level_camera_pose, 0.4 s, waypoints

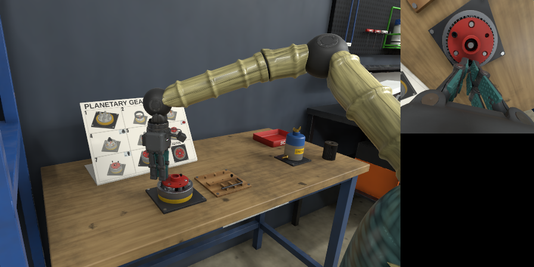R -120 393 789, 0 100 -1, -25 -1 -97, 9. Base. Camera 473, 1 31 95, 100 -3 0
R470598447500600499475499403009 B500500500

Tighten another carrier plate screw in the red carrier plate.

R471598450500600500425500434000
